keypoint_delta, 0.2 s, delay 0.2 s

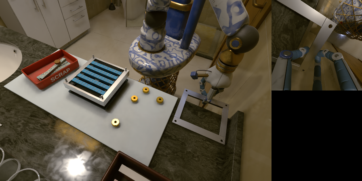R 304 472 374, 1 100 -1, 47 1 88, 14, tips 0 -31 146, 8 5 143, -3 5 145. Camera 481, 3 77 64, 100 -4 0

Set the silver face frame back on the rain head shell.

R504495506483496470503503508t500539477i465479462m536476455
